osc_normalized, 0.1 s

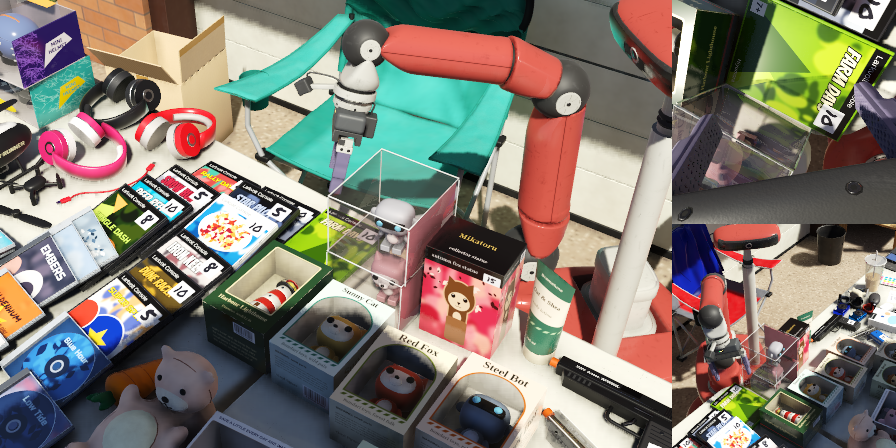R 452 39 897, 25 22 -94, -16 -95 -26, 102. Camera 648 1192 1756, -13 -76 -64, -99 17 0

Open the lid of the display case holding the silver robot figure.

[0.000, 0.035, 0.022, 0.085, -0.056, -0.041, -0.80]
